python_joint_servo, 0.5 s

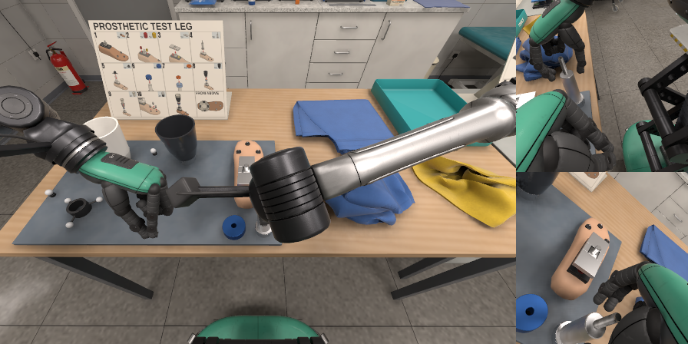R joints 107 30 -100 139 -124 93 -70, 349 -11 922, -1 0 -100, 100 0 -1, 44, tips 15 17 125, 23 76 126, 6 76 125, -10 40 66, -22 39 59. L joints 55 80 -50 127 125 -76 -31, 290 176 942, -46 -8 -88, -18 98 0, 0, tips 14 -39 125, 18 -50 125, 6 -44 73, -10 -40 65, -22 -39 59. Torso joints 221. Base. Head 0 42. Camera 148 0 1266, 63 0 -77, 0 -100 0
right.servo_j([1.865, 0.529, -1.748, 2.427, -2.171, 1.623, -1.220])
right.gripper.move(0.044)
right.move_thumb(0.015, 0.017, 0.125)
right.move_index(0.023, 0.076, 0.126)
right.move_middle(0.006, 0.076, 0.125)
right.move_ring(-0.010, 0.040, 0.066)
right.move_little(-0.022, 0.039, 0.059)
left.servo_j([0.965, 1.397, -0.875, 2.214, 2.187, -1.320, -0.542])
left.gripper.move(0.000)
left.move_thumb(0.014, -0.039, 0.125)
left.move_index(0.018, -0.050, 0.125)
left.move_middle(0.006, -0.044, 0.073)
left.move_ring(-0.010, -0.040, 0.065)
left.move_little(-0.022, -0.039, 0.059)
torso.move(0.221)
base.move(0.000, 0.000, 0.000)
head.move(0.000, 0.732)

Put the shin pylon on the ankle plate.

right.servo_j([1.836, 0.519, -1.797, 2.421, -2.235, 1.608, -1.198])
right.gripper.move(0.042)
right.move_thumb(0.015, 0.019, 0.125)
right.move_index(0.023, 0.074, 0.126)
right.move_middle(0.006, 0.075, 0.125)
right.move_little(-0.021, 0.039, 0.059)
left.move_thumb(0.015, -0.042, 0.124)
left.move_index(0.017, -0.052, 0.125)
left.move_middle(0.006, -0.044, 0.074)
left.move_ring(-0.010, -0.041, 0.066)
left.move_little(-0.021, -0.040, 0.059)
